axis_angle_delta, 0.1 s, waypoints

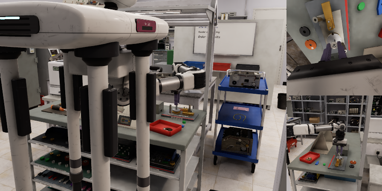R 810 -86 86, 0 -1 -100, -100 3 0, 21. Base. Camera -632 -476 514, 89 38 -25, 40 -92 1

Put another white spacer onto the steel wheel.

position: 0.0 0.1 -0.6; rotation: 0.65 -0.07 0.75 0.8; gripper: 0.0
base: 0.0 0.0 0.0
